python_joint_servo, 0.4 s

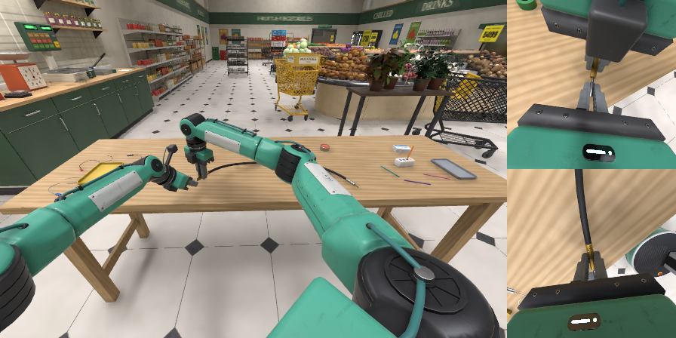R joints 80 38 -69 64 76 -99 -79, 741 -361 73, 0 -1 -100, -98 -21 0, 11. L joints 89 -17 -104 36 126 -40 143, 729 -311 65, 18 -70 -69, -97 -25 -1, 8. Torso joints 567. Camera 122 -65 528, 61 -57 -55, -68 -73 0
right.servo_j([1.403, 0.668, -1.213, 1.119, 1.329, -1.736, -1.372])
right.gripper.move(0.011)
left.servo_j([1.555, -0.294, -1.814, 0.633, 2.206, -0.699, 2.493])
left.gripper.move(0.008)
torso.move(0.567)

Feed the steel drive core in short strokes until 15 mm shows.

right.servo_j([1.405, 0.669, -1.211, 1.119, 1.330, -1.737, -1.370])
right.gripper.move(0.000)
left.servo_j([1.550, -0.306, -1.811, 0.610, 2.208, -0.709, 2.483])
left.gripper.move(0.000)
